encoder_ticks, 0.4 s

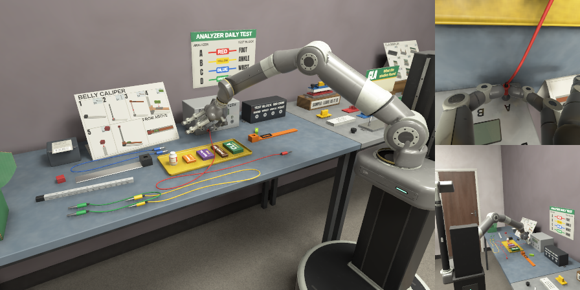R joints 58 51 -9 68 -3 36 -73, 422 -742 45, 18 -46 -87, 98 0 20, 6, tips 0 -18 159, 30 126 156, 0 11 161, -30 125 157. Torso joints 666. Base. Camera 1026 458 604, -44 -79 -43, -87 49 -1
2710,2634,1950,2823,2014,2458,1220,6,0,-18,159,30,126,156,0,11,161,-30,125,157,666,0,0,2048

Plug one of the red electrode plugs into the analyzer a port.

2718,2650,1953,2794,2011,2473,1213,0,0,-10,154,30,126,156,0,-2,153,-30,127,156,666,0,0,2048
